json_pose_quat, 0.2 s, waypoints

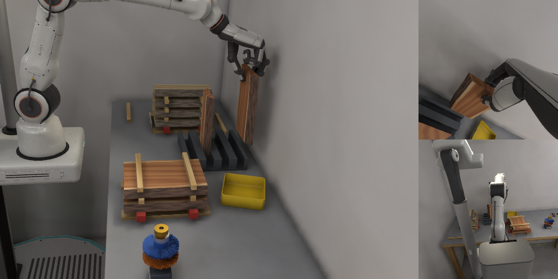R 742 -85 344, 21 0 -98, 98 -1 21, 16, tips 22 48 176, 34 85 177, 10 85 178, -14 59 80, -31 59 73. Base. Camera 315 -1337 741, 22 87 -44, 98 -20 8
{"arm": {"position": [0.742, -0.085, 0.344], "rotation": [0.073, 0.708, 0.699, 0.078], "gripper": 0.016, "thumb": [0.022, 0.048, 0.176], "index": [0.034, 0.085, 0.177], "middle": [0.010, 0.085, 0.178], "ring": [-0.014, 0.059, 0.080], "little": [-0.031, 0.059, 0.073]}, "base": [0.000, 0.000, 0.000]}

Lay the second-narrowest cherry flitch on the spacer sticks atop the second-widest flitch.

{"arm": {"position": [0.731, -0.136, 0.357], "rotation": [0.060, 0.709, 0.700, 0.063], "gripper": 0.001, "thumb": [0.025, 0.085, 0.160], "index": [0.031, 0.068, 0.171], "middle": [0.008, 0.066, 0.169], "ring": [-0.014, 0.060, 0.080], "little": [-0.031, 0.060, 0.072]}}
